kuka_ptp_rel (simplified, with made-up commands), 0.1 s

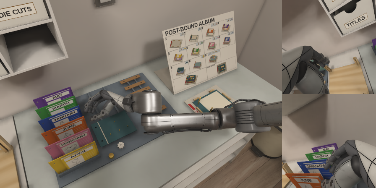R joints 16 28 -37 99 -5 -30 105, 682 -115 898, 40 75 -53, 91 -41 11, 23, tips 15 31 134, 25 70 135, 6 71 135, -11 71 131. L joints 64 64 -48 117 58 -85 63, 673 251 1166, 0 0 -100, -100 0 0, 104, tips 9 10 133, 25 -112 135, 7 -113 135, -11 -113 131. Torso joints 788. Base. Camera 280 118 1473, 40 -54 -74, -81 -59 0

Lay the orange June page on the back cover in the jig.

R: PTP_REL {A1 0.30, A2 -1.17, A3 0.03, A4 -1.27, A5 -0.52, A6 0.34, A7 -0.26}
R: GRIP(23.4)
